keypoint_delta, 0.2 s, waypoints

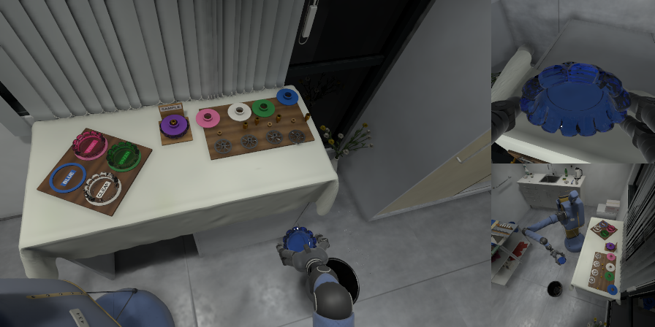R 270 1011 272, 1 80 60, -94 21 -28, 115, tips 0 -70 177, 15 66 178, -15 69 178. Base. Camera 1908, 6 86 51, 100 -7 0

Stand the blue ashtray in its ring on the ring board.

R459456515463507504491483503t500517501i500485500m500487501 B500500500
